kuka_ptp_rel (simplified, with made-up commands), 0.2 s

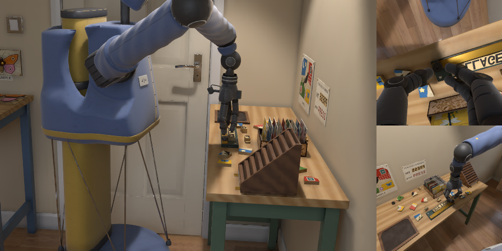R joints 123 36 -110 136 -72 19 108, 528 -128 895, 0 -1 -100, 17 99 -1, 24, tips 0 -24 177, 15 21 177, -15 23 178. Torso joints 513. Base. Camera 824 -1874 1414, -24 93 -28, 97 26 3

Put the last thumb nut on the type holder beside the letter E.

PTP_REL {A1 0.01, A2 -4.69, A3 0.79, A4 -4.50, A5 0.79, A6 1.62, A7 0.87}
GRIP(30.6)
